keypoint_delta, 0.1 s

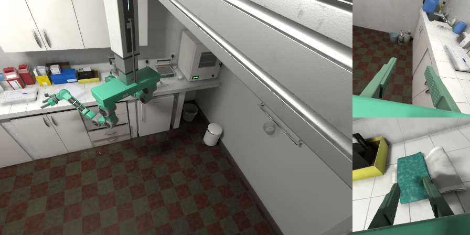R -712 1410 1949, -33 58 74, 91 0 41, 50. L -1117 1241 1209, -86 44 -24, -27 0 96, 63. Base. Camera 1512, 9 72 69, 99 -12 0

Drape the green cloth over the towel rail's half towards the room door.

R494535513500500500500500500 L500500500 B500500500
